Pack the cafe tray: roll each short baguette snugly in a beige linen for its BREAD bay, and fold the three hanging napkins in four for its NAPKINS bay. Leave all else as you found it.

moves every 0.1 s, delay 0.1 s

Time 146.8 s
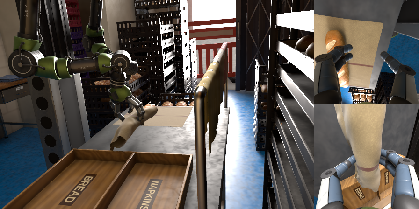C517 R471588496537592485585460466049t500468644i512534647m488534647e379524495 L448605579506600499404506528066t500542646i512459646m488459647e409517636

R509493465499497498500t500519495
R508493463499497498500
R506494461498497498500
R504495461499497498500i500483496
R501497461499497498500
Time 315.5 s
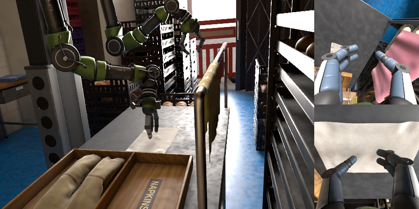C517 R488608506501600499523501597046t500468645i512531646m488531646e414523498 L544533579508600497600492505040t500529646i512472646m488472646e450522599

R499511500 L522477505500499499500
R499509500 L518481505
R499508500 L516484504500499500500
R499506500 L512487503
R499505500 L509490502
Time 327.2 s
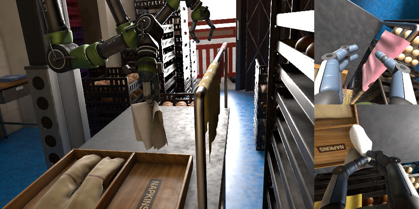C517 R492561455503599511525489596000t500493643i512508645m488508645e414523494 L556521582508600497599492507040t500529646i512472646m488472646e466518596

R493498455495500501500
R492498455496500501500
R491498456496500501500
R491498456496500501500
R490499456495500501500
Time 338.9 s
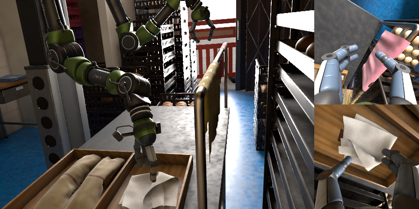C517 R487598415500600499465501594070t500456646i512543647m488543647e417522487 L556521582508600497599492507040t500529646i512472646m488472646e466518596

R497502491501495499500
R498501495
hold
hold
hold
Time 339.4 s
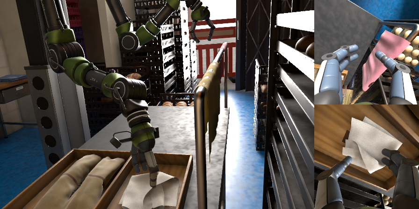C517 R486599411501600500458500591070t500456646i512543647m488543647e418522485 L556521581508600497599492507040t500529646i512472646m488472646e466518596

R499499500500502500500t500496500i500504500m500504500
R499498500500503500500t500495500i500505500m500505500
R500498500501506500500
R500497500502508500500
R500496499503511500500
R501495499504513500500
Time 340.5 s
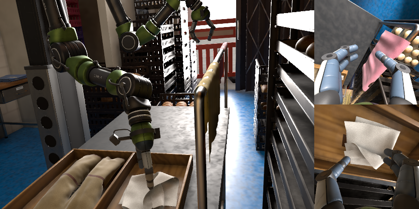C517 R487597410503600507486493599079t500451646i512548647m488548647e422521482 L556521581508600497599492507040t500529646i512472646m488472646e466518596

R501496498506522500500
R501496498506522500500
R500496499506522500500
R501496499507522499500
R500497499507522499500
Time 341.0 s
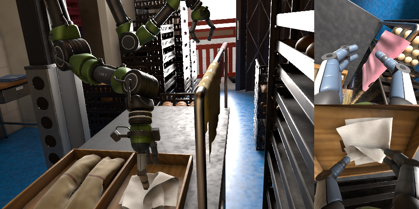C517 R488596409507599515518484597079t500451646i512548647m488548647e427519477 L556521581508600497599492507040t500529646i512472646m488472646e466518596

R500497499506522499500
R499498499506521500500
R499499499506521499500
R499499499505521497500
R499500500504521496500
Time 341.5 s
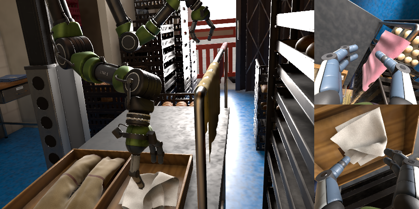C517 R488595408514597521547475585079t500451646i512548647m488548647e430517472 L556521581508600497599492507040t500529646i512472646m488472646e466519596

R499499500503521495500
R499499501503521494500
R498500501503522494500
R498501501503522494500
R498501501503521494500
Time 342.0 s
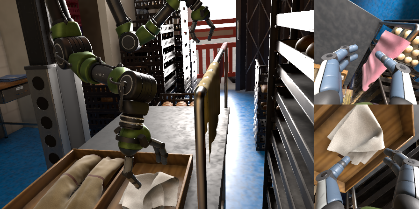C517 R489595408527594520569467564079t500451646i512548647m488548647e429517472 L556521581508600497599492507040t500529646i512472646m488472646e466519596

R498501501503521494500
R498501501503521494500
R498502501503521494500
R499502501503521494500
R499503501503521494500
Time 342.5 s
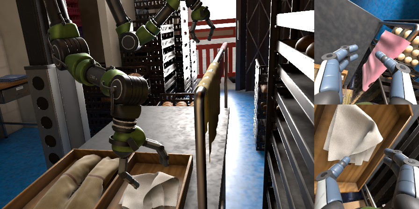C517 R488596408541590513582458538079t500451646i512548647m488548647e426518473 L556521581508600497599492507040t500529646i512472646m488472646e466519596

R499503501504521495500
R498503501503521495500
R499503501503519495500
R499503501502517495500
R500504501502513496500
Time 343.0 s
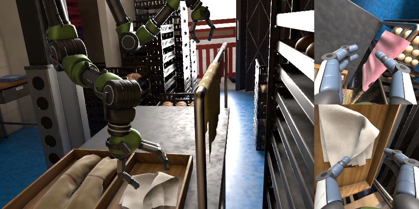C517 R488597408550587503586450510079t500451646i512548647m488548647e424519474 L556521581508600497599492507040t500529646i512472646m488472646e466518596

R500507500501509497500
R501510500
R502511499
R502511500500500500500
R501509500
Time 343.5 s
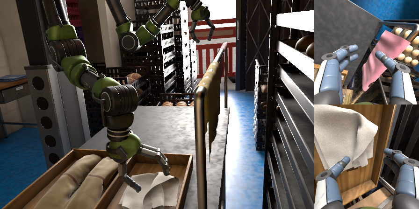C517 R489601408554584498584446498079t500451646i512548647m488548647e424519474 L556521581508600497599492507040t500529646i512472646m488472646e466518596

R501506500
R500503500
hold
hold
hold
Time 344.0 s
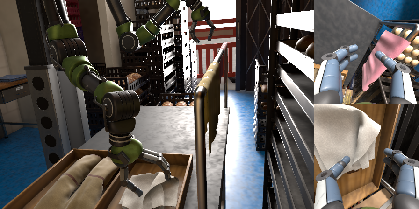C517 R490604407554584498584446498079t500451646i512548647m488548647e425518473 L556521581508600497599492507040t500529646i512472646m488472646e466518596

R501499500
R502499499
R505499497
R508499495
R511499494
R512499493
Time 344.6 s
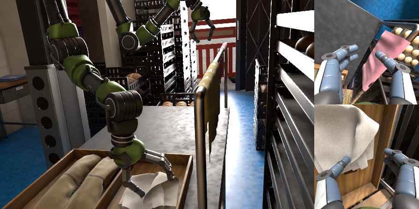C517 R492604406554584498584446498079t500451646i512548647m488548647e426517471 L556521581508600497599492507040t500529646i512472646m488472646e466518596

R512499493
R513499493
R513499493
R513499492
R512499492
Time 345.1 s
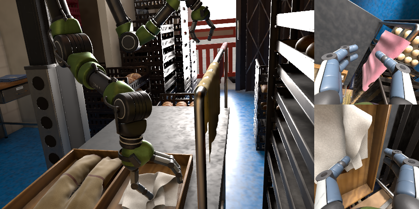C517 R498604403554584498584446498079t500451646i512548647m488548647e431515466 L556521581508600497599492507040t500529646i512472646m488472646e466519596

R513498492
R513499494
R514498494
R513498495
R513498496
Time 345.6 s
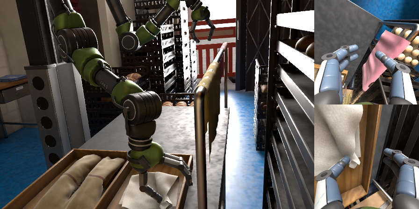C517 R504604400553584498584446498079t500451646i512548647m488548647e437511460 L556521581508600497599492507040t500529646i512472646m488472646e466519596

R512498497
R511497498
R508497498
R506497499
hold
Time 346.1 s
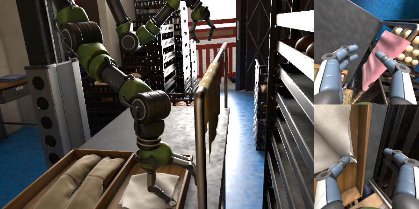C517 R509603398554584498584446498079t500451646i512548647m488548647e442506456 L556521581508600497599492507040t500529646i512472646m488472646e466519596

R500499501
hold
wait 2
R500495500t500508500i500492500m500492500
R500491500500499501500t500502500i500499500m500499500
R500484500500498501500t500506500i500495500m500495500
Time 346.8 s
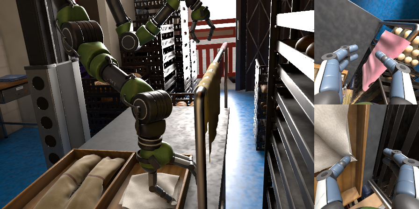C517 R509603398553584498584447498073t500455646i512545647m488544647e443506456 L556521581508600497599492507040t500529646i512472646m488472646e466519596

R500481500500496502500t500505500i500495500m500495500
R499483500499493503500i500495500m500495500
R498488501499489506500t500505500i500495500m500495500
R495493502498485507500t500501500i500499500m500499500
R492495504498483509500t500507499i500495499m500495499
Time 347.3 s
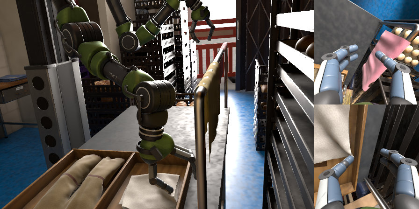C517 R509597398549587502587451507061t500461646i512539647m488539647e443507457 L556521581508600497599492507040t500529646i512472646m488472646e466519596

R488497506497482509500t500502500i500497500m500497500
R486497508497481510500t500505500i500496500m500496500
R483498510497481510500t500499500i500499500m500499500
R482498510497481510500
R482498510497481509500t500498500i500501500m500501500
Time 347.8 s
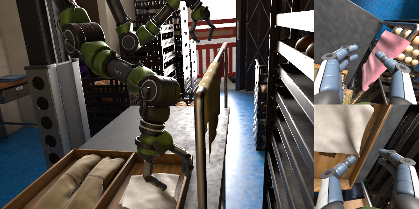C517 R504596400535593510587464533053t500465645i512535647m488535646e443507458 L556521581508600497599492507040t500529646i512472646m488472646e466519596

R483498509497481509500
R483499510496481509500
R484499509495481508500
R484500509495481507500
R485500509494481506500
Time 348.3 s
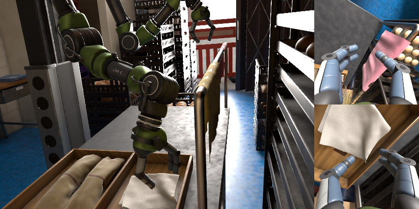C517 R496596404519597512578477558055t500463645i512536647m488536646e440511464 L556521581508600497599492507040t500529646i512472646m488472646e466519596

R485501509494480505500
R485501510493480505500
R485502509493480505500
R485502509493481505500
R486503508494482505500
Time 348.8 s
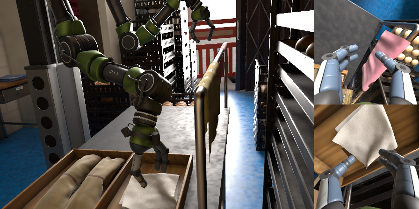C517 R490597407508599507559490580056t500463645i512536647m488536646e434516472 L556521581508600497599492507040t500529646i512472646m488472646e466519596

R487503508495484504500
R488502507496486504500
R490502506496488503500
R493501504497491502500
R494501504498494501500
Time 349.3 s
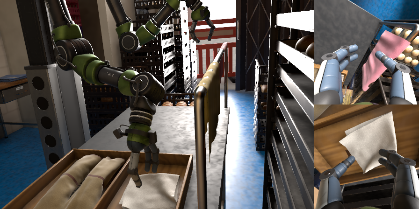C517 R485598409501600501541498591056t500463645i512536647m488536646e428519479 L556521581508600497599492507040t500529646i512472646m488472646e466519596

hold
hold
hold
R498502502500499500500
R497504503500497500500
R496508504500495500500
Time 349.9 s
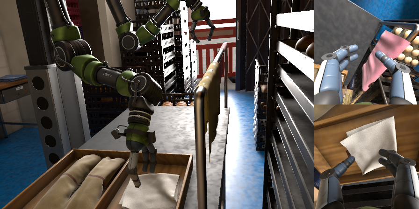C517 R484599410501600500537500593056t500463645i512536647m488536646e426520480 L556521581508600497599492507040t500529646i512472646m488472646e466518596

R496510505500494500500
R495512506500494500500
R496513505499494500500
R496514504499493500500
R497514503500493500500
